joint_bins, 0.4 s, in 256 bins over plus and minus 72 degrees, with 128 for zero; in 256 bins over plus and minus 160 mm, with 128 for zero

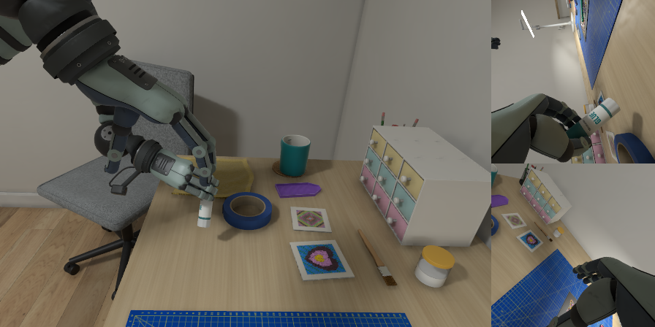R joints 152 10 57 100 58 -19 -2, 502 -44 1034, 0 0 -100, 100 0 0, 81, tips 13 -10 103, 18 89 104, 3 90 105, -11 90 102. L joints 128 -6 -21 129 -67 58 -101, 532 185 848, 73 27 -63, -54 79 -29, 19, tips 13 -22 104, 18 -55 105, 4 -54 105, -11 -52 102. Torso joints 603. Camera 577 -349 1208, 5 88 -48, 100 -3 5

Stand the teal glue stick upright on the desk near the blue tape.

128 128 128 128 128 128 128 255 128 128 128 128 128 128 128 128 128 128 128 128 126 148 140 126 121 116 75 16 127 128 129 128 128 128 128 127 129 128 128 128 128
